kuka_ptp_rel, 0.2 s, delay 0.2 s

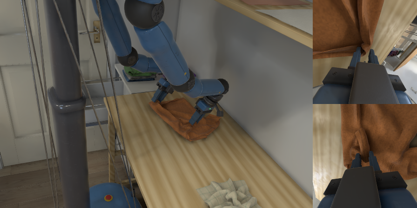R joints -18 30 43 18 -92 -92, 477 -13 821, -38 19 -90, 89 34 -31, 26. L joints 2 15 63 -1 -112 -87, 391 233 818, -56 0 -83, -83 -10 55, 26. Torso joints 779. Base. Camera -290 -1008 1665, 41 75 -52, 89 -44 7

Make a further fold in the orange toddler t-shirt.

R: PTP_REL {A1 -0.53, A2 -2.23, A3 8.03, A4 -2.15, A5 -1.34, A6 2.25}
R: GRIP(35.3)
L: PTP_REL {A1 0.14, A2 -1.80, A3 6.92, A4 0.22, A5 0.85, A6 -0.44}
L: GRIP(35.3)
